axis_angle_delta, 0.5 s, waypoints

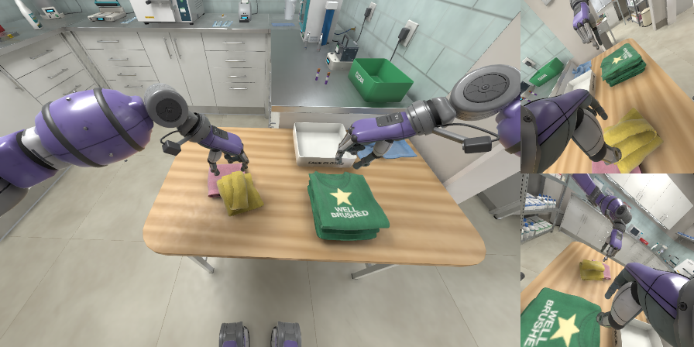R 447 -219 992, 4 13 -99, 26 96 14, 17, tips 15 25 124, 15 69 126, 7 44 74, -10 40 66. L 473 84 932, -2 6 -100, -25 97 6, 38, tips 15 -10 124, 15 -83 125, 6 -44 74, -10 -40 66. Base. Head 0 52. Camera 161 0 1310, 62 0 -78, 0 -100 0

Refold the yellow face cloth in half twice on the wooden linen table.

right position: 0.0 0.0 0.0; gripper: 1.7; thumb: 0.0 0.0 0.0; index: 0.0 0.0 0.0; middle: 0.0 0.0 0.0; ring: 0.0 0.0 0.0
left position: -0.3 1.6 -0.7; rotation: -0.97 -0.23 0.00 19.2; gripper: 3.8; thumb: 0.0 0.0 0.0; middle: 0.0 0.0 0.0; ring: 0.0 -0.1 0.0
base: 0.0 0.0 0.0
